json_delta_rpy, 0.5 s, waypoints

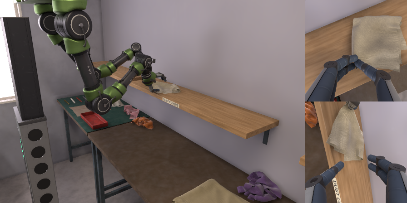R 622 -99 1217, 85 20 -48, 51 -8 86, 56, tips 0 -38 145, 12 36 147, -12 36 147. L 676 71 1204, 47 -15 -87, -47 -88 -10, 0, tips 0 5 143, 12 -4 145, -12 -8 146. Base. Camera -216 -1269 1607, 52 79 -33, 83 -55 0

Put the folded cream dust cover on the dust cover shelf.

{"right": {"position": {"x": -58.1, "y": 23.8, "z": -18.6}, "rotation": {"roll": -3.5, "pitch": -14.0, "yaw": -5.1}, "grip": 0.47, "thumb": {"thumb_x": 0.0, "thumb_y": -1.7, "thumb_z": 0.0}, "index": {"index_x": 0.0, "index_y": 1.9, "index_z": 0.0}, "middle": {"middle_x": 0.0, "middle_y": 1.9, "middle_z": 0.0}}, "left": {"position": {"x": -26.0, "y": 8.0, "z": 19.2}, "rotation": {"roll": -4.2, "pitch": -8.4, "yaw": 4.1}, "thumb": {"thumb_x": 0.0, "thumb_y": -2.8, "thumb_z": -1.1}, "index": {"index_x": 0.0, "index_y": 0.9, "index_z": -1.0}, "middle": {"middle_x": 0.0, "middle_y": 3.1, "middle_z": -1.7}}, "base": {"forward": -0.2, "left": 0.0, "turn_left": 0.0}}
